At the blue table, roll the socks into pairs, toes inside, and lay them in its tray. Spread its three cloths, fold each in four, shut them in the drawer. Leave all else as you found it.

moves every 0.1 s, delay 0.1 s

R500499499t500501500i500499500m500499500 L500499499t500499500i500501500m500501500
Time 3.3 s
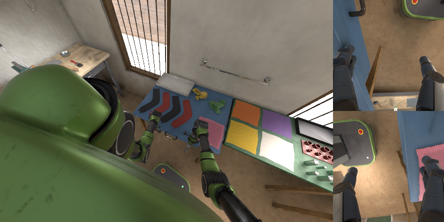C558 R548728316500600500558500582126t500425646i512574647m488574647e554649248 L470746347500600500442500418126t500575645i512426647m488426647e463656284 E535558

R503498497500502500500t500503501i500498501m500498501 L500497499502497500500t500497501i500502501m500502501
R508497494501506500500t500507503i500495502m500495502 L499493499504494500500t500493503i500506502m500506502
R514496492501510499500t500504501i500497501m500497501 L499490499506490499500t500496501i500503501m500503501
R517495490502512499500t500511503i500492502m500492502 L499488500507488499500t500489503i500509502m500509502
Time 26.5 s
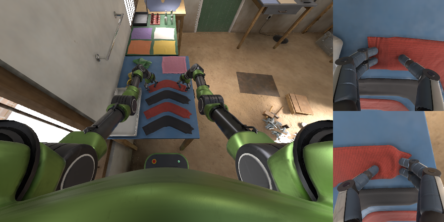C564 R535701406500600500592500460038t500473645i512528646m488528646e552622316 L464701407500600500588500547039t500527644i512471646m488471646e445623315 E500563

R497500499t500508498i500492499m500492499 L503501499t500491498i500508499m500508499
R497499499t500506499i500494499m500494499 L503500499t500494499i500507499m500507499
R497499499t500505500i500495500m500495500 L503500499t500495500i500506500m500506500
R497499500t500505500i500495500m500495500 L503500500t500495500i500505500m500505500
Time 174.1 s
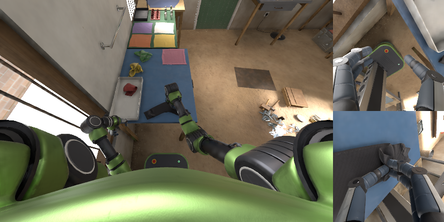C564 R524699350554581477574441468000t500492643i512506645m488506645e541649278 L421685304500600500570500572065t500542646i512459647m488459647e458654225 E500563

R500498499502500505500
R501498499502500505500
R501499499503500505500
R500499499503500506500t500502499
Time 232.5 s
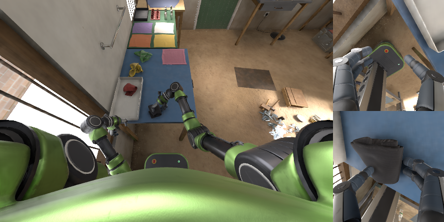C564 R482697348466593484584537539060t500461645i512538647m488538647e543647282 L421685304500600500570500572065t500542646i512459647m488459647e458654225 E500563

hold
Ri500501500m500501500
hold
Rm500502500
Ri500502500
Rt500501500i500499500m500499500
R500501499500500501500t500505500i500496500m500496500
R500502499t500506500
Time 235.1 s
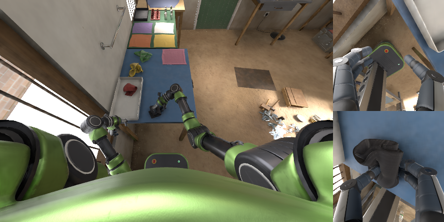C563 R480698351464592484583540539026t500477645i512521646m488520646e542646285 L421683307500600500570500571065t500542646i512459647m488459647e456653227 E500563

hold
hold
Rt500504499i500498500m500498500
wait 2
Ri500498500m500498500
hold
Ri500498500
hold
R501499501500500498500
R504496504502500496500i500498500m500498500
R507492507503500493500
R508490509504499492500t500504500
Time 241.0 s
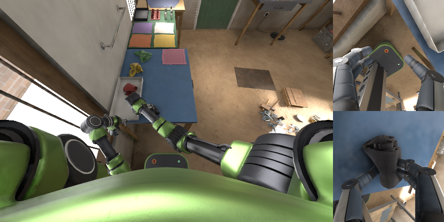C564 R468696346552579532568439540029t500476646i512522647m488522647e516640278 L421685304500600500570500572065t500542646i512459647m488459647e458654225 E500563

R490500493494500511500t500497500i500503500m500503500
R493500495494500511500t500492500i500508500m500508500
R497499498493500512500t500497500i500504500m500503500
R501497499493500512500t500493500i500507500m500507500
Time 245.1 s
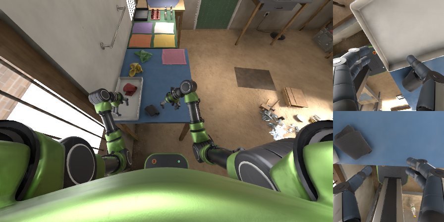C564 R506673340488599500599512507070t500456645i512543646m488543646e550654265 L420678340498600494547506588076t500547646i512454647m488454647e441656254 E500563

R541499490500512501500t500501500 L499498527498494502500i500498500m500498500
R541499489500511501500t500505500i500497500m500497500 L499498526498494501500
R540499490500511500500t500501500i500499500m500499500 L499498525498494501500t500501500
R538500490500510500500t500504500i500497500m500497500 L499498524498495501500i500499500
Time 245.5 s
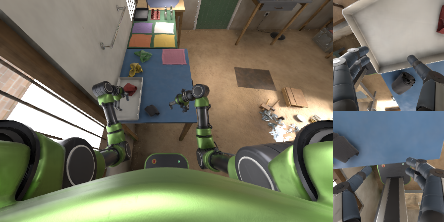C564 R520673337486599502599514492068t500457645i512543647m488542646e554656257 L420678350497600491540509591079t500548646i512452647m488453647e438654263 E500563

R537500490499510500500t500499500i500499500m500499500 L500499522498495502500t500502500m500499500
R534500490500509500500 L499499520498496501500i500499500
R531500490500508500500 L500499517498496501500
R521499493500505500500 L500499511
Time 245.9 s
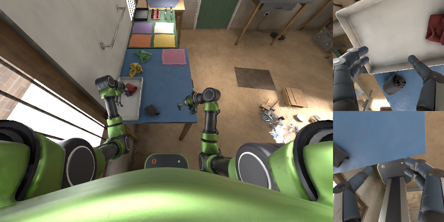C564 R533673334486599503597514480065t500458645i512541647m488541646e555656251 L419677359496599488535513593081t500550646i512452647m488452647e437652271 E500563

L500499505
hold
hold
hold
B503500500
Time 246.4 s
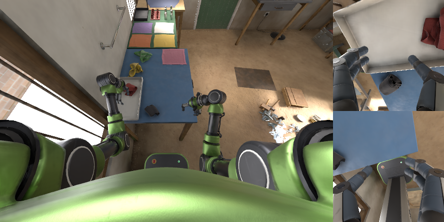C564 R539673333486599504596514476066t500458645i512541647m488541646e556656249 L419677362496599487533514594082t500550646i512452647m488452647e436650274 E500563

B513500500
B527500500
B538500500
B545500501
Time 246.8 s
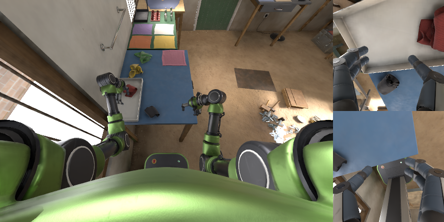C563 R540675337486599504596514476066t500458645i512541647m488541646e556660254 L420680367496599487533513593082t500550646i512452647m488452647e437654281 E500563

B547500501
B543500500
B534500500
B523500500
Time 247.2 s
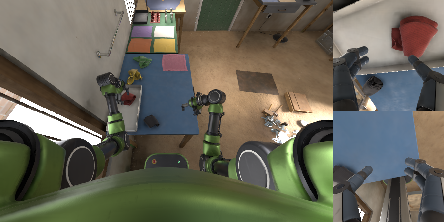C563 R539672338486599503596514475066t500458645i512541647m488541646e556655253 L420676367496599486533514593082t500550646i512452647m488452647e437649279 E500563

hold
hold
hold
hold
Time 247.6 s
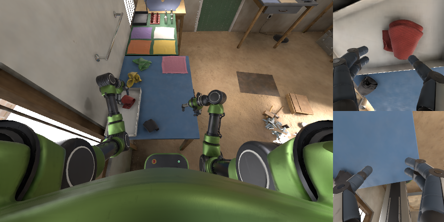C564 R538672332486599504596514475066t500458645i512541647m488541646e554656247 L419677363496599487534514593082t500550646i512452647m488452647e435650275 E500563

hold
hold
hold
hold
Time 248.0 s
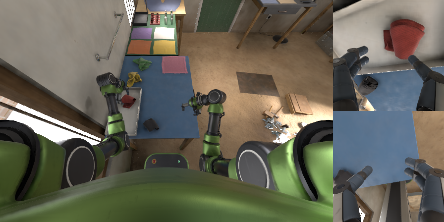C564 R537673333486599504596514475066t500458645i512541647m488541646e554657249 L418678363496599487534514593082t500550646i512452647m488452647e434651275 E500563

hold
hold
hold
hold
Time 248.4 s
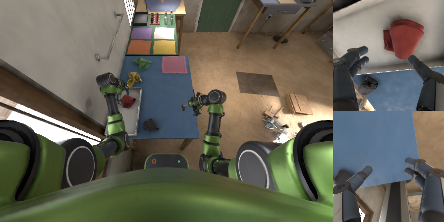C564 R537673332486599504596514475066t500458645i512541647m488541646e554657248 L418677362496599487534514593082t500550646i512452647m488452647e434651275 E500563

hold
L500501504498500501500t500499500i500502500m500501500
L500502510497500501500t500495500i500505500m500504500
L500504515495500502500t500500499i500501500m500500499
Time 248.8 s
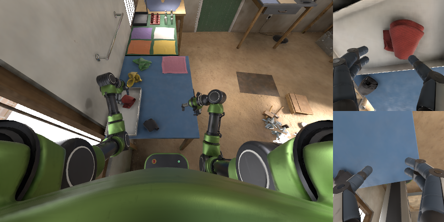C564 R537673332486599504596514475066t500458645i512541647m488541646e554657248 L418678363495599486533515593081t500550646i512452647m488452647e434650275 E500563

L500506518494500502500t500496500i500504500m500504500
L501507519494500503500t500498500i500501500m500502500
L501508518493500503500t500496500i500503500m500503500
L500510517493500503500m500502500
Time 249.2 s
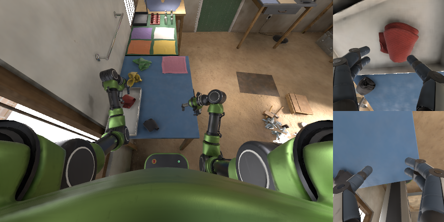C564 R537673333486599504596514475066t500458645i512541647m488541646e554657248 L418680369493598479533522592075t500547646i512455647m488455647e434647283 E500563

L500511516493500503500t500497500i500503500m500503500
L500512514493500503500m500503500
L500513512492500503500t500496500i500503500
L500514508493500503500t500497500m500503500
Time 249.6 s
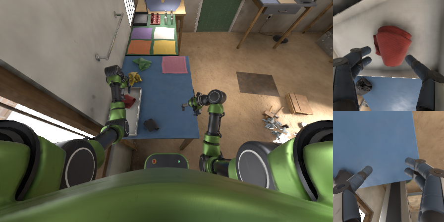C564 R537673332486599504596514475066t500458645i512541647m488541646e554657248 L418684374490595470532531589069t500544646i512458647m488458647e433642292 E500563

L501514505494500502500t500496500i500503500m500503500
L501514501496500502500t500499500i500501500m500501500
L501515500
L500515499t500501500
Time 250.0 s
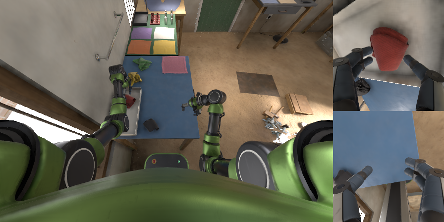C564 R537673332486599504596514475066t500458645i512541647m488541646e554657248 L418689376487592463531540587063t500540646i512460647m488460647e434639297 E500563

L500516499
L500515499
L500513499
L500508499
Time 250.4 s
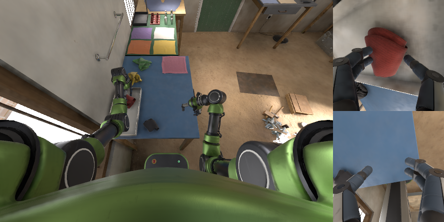C564 R537673332486599504596514475066t500458645i512541647m488541646e554657248 L418695377486591462531540586064t500541646i512460647m488460647e434639297 E500563

hold
L500502498
hold
Lt500502500
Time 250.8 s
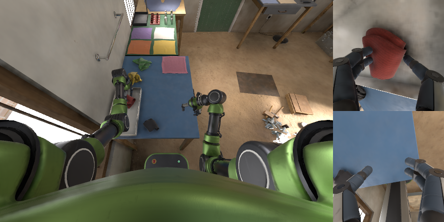C563 R539668339486599504596514475066t500458645i512541647m488541646e555652255 L420692385486592463531540586062t500539645i512460647m488460647e436634305 E500563

hold
Lt500503500
Lt500500501
Lt500496500i500503500m500503500
L500502498499500500500t500495500i500504500m500504500
Lt500494500i500505500m500505500
L500502498498500500500t500495500i500505500m500505500
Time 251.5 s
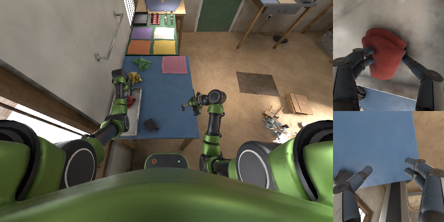C564 R537673332486599504596514475066t500458645i512541647m488541646e553657248 L418697377487592463531540586056t500535645i512462647m488462647e434639297 E500563

L500502497t500495499i500505499m500505499
Lt500495499i500505499m500506499
L500501498499500501500t500496500i500505500
L500501498499500501500t500497500i500504500m500505500
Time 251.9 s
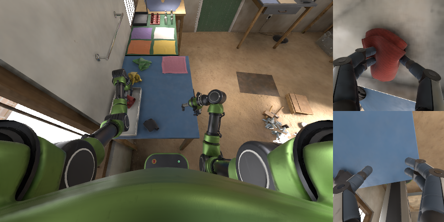C564 R537673332486599504596514475066t500458645i512541647m488541646e554657248 L418698376487591461531541586045t500529644i512468646m488467646e434639297 E500563

Lt500497500i500504500m500504500
L500501498499500500500t500497500i500504500m500504500
L499501498499500500500t500497500i500504500m500504500
L499501498t500497500i500504500m500504500
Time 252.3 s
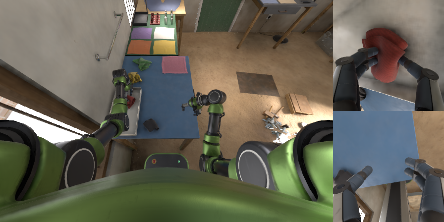C564 R537673332486599504596514475066t500458645i512541647m488541646e554657248 L418698376486591460530542585037t500526644i512472646m488471646e434638298 E500563

L499502498499500501500t500497500i500504500m500504500
Lt500497500m500504500
Lt500497500i500504500m500504500
L500502499499500500500m500504500
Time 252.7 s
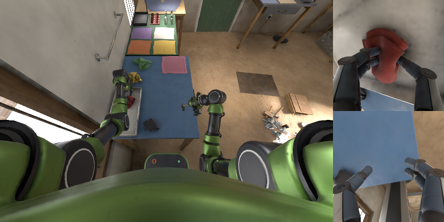C564 R537673332486599504596514475066t500458645i512541647m488541646e554657248 L418698376485590459530544585031t500522644i512475646m488474646e434638298 E500563

Lt500498500i500504500m500504500
L500501499t500498500i500504499m500504499
Lt500498500i500504499m500505499
Lt500498500i500504499
hold
Lt500498500
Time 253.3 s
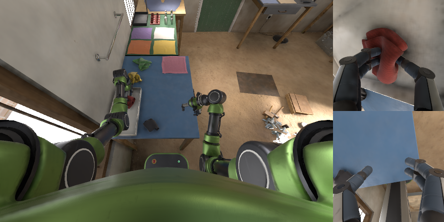C564 R537673332486599504596514475066t500458645i512541647m488541646e554657248 L418699376485590458530544584025t500519644i512478646m488477646e434638299 E500563

hold
Li500504500m500504500
hold
Lt500498499i500504499
Lt500497500i500504499m500505499
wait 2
Li500504499m500505499
L500499499502500500500t500497499i500505499
L501496501505500499500
L501494501508499497500
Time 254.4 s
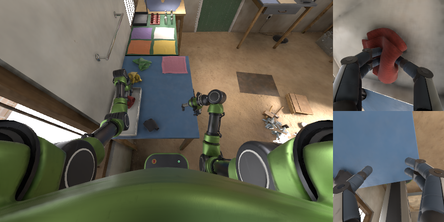C564 R537673332486599504596514475066t500458645i512541647m488541646e554657248 L418699376485590459530544585021t500517644i512479646m488479646e434638299 E500563

L501491502510499496500
L501490501512499496500m500504499
L501489501513499496500
L501490500514499495500
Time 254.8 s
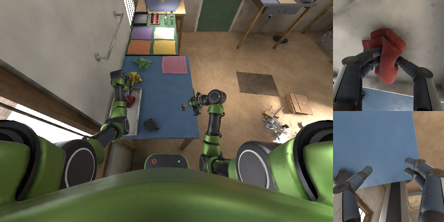C564 R537673332486599504596514475066t500458645i512541647m488541646e554657248 L418696377490595470531532590019t500517644i512481646m488481646e434641293 E500563

L500490498514498495500
L499490497515498495500t500497499
L499490495515498495500m500503499
L499490493516498495500
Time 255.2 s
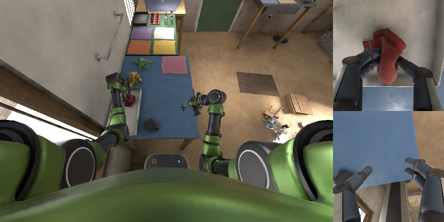C564 R537673332486599504596514475066t500458645i512541647m488541646e554657248 L418693377496599487530514594018t500516644i512482646m488481646e433646285 E500563

L499491490516497495500i500503500
L498492487517497495500
L497493486517497495500
L497495485517497495500
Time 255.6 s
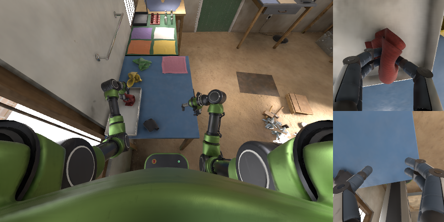C564 R537673332486599504596514475066t500458645i512541647m488541646e554657248 L418690374502600507528493596017t500516644i512482646m488482646e434651273 E500563

L498497484517496496500
L498499483517496496500
L497501482516496496500
L497503481516496496500i500502499
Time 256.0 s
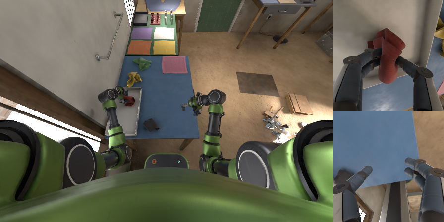C564 R537673333486599504596514475066t500458645i512541647m488541646e554657248 L417689370506596527522472593017t500516644i512483646m488482646e437655259 E500563

L496504481516496496500
L497505481515496497500
L497505483515496497500
L498506485514496498500
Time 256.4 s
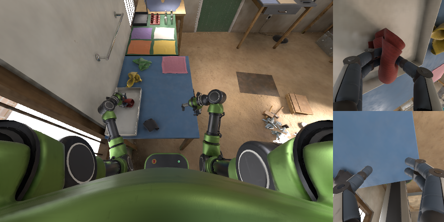C564 R537673333486599504596514475066t500458645i512541647m488541646e554657248 L416690364509589545517454587017t500516644i512483646m488482646e441657246 E500563

L497507487513497498500
L498508488512497498500
L498509489511498498500
L499508491509498499500
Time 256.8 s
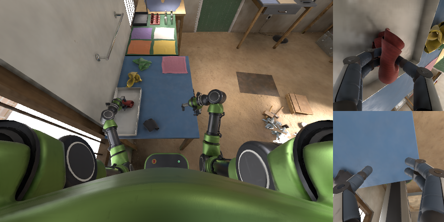C564 R537673333486599504596514475066t500458645i512541647m488541646e554657248 L415693360509581558512441580017t500516644i512483646m488482646e445657237 E500563

L499505494
L499501497503499500500
hold
hold
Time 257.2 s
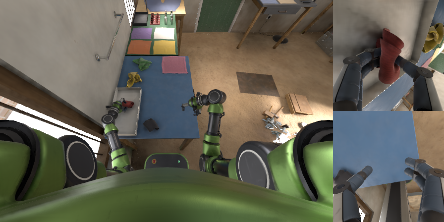C564 R537673333486599504596514475066t500458645i512541647m488541646e554657249 L414694358509577564510436576017t500516644i512483646m488482646e448656233 E500563

hold
L501499499497500500500
L501499498495500500500
L500499497493500501500t500499500i500501500m500501500
L499499496492500501500t500504501i500497501m500498501
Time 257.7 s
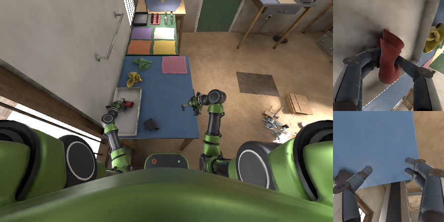C564 R537673333486599504596514475066t500458645i512541647m488541646e554657249 L415694358509578562510438577017t500516644i512483646m488482646e447656233 E500563

L499499495492500501500t500507501i500495501m500496501
L499499493491500501500t500507501i500495501m500496501
L499498492490500502500t500510501i500493500m500492500
L499498490490500502500t500507500i500496500m500496500
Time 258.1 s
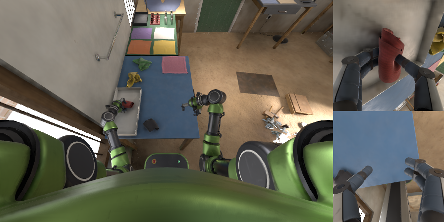C564 R537673333486599504596514475066t500458645i512541647m488541646e554657248 L414695356508584554511446583027t500522645i512479647m488479647e447656234 E500563

L499499489489500502500t500511500i500491500m500491500
L498499489489500501500t500503500i500496500m500497500
L499499493488500501500t500504500i500493500m500494500
L499498496488500501500t500502500m500496500
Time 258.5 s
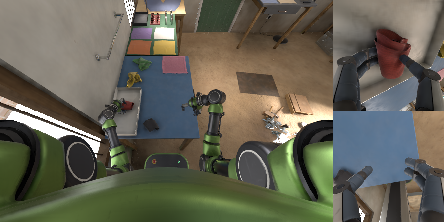C564 R537673333486599504596514475066t500458645i512541647m488541646e554657248 L414694353506590543512457589044t500532646i512471647m488471647e446656236 E500563

L500496500488500502500t500503500i500495500m500495500
L500495501488500502500t500503500m500496500
L500493502488500502500t500503500i500497500m500497500
L501492502488500502500t500503500i500496500m500496500
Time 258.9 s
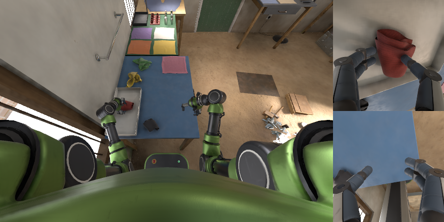C564 R537673333486599504596514475066t500458645i512541647m488541646e554657248 L414694352504596529513471595051t500535646i512466647m488466647e443657241 E500563

L501491503488500502500m500497500
L501490503488500502500t500503500i500497500m500497500
L501489505488500501500
L501488506488500501500t500503500i500497500m500497500
